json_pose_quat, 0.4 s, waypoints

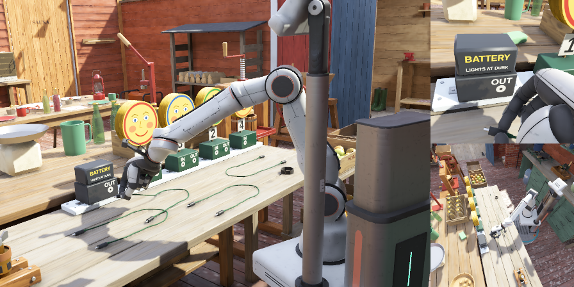R 562 466 53, 9 46 -88, 98 -20 -1, 0, tips 24 53 154, 27 79 157, 9 64 89, -14 61 79, -31 60 72. Base. Camera -825 866 609, 84 -47 -26, -50 -87 -3
{"arm": {"position": [0.562, 0.466, 0.053], "rotation": [0.157, -0.754, -0.611, -0.184], "gripper": 0.000, "thumb": [0.024, 0.053, 0.154], "index": [0.027, 0.079, 0.157], "middle": [0.009, 0.064, 0.089], "ring": [-0.014, 0.061, 0.079], "little": [-0.031, 0.060, 0.072]}, "base": [0.000, 0.000, 0.000]}

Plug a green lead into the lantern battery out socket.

{"arm": {"position": [0.570, 0.459, 0.055], "rotation": [0.120, -0.837, -0.492, -0.205], "thumb": [0.025, 0.063, 0.150], "index": [0.028, 0.071, 0.152], "middle": [0.009, 0.064, 0.090], "ring": [-0.015, 0.061, 0.080]}}
